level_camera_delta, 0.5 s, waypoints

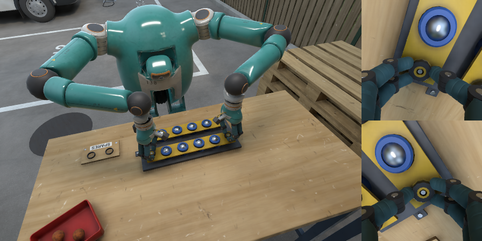R -142 591 442, 0 100 0, -32 0 -95, 19, tips 0 -18 144, 12 18 146, -12 17 146. L 157 590 519, 1 100 0, -53 0 85, 19, tips 0 18 145, 12 -18 146, -12 -18 146. Base. Camera 1493, -4 70 71, 100 5 0

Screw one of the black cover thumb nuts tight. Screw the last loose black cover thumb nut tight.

R501499501499542500485t500531483i500473487m500474488 L502501500500543501485t500473486i500523490m500524490 B500500500
